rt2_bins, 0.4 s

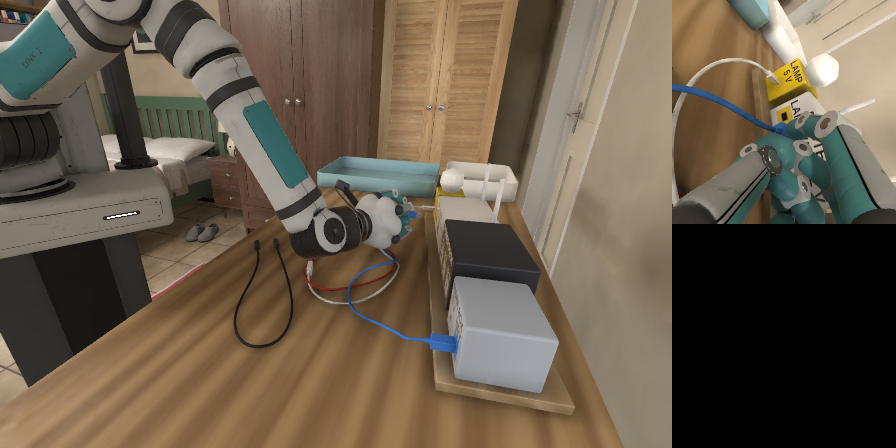R 395 623 909, -19 97 -14, 98 20 7, 24, tips 0 32 90, 12 0 143, -3 -11 124, 8 -14 107, -12 -2 144. Base. Camera 833 140 1162, -75 52 -40, 57 82 1

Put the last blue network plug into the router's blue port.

0 137 133 122 120 166 100 204 128 128 128 128 128 128 128 128 128 128 128 128 128 128 128 128 128 128
